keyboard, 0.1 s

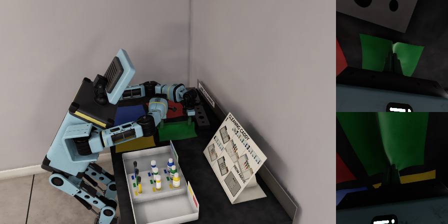R -62 1166 1710, -1 100 2, 16 2 -99, 2. L 120 1166 1743, -1 100 1, 16 2 -99, 2. Base. Camera 1216, -1 53 85, 100 2 0

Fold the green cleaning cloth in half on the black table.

R> a1 r9 w2 i1 L> r9 w2 i1
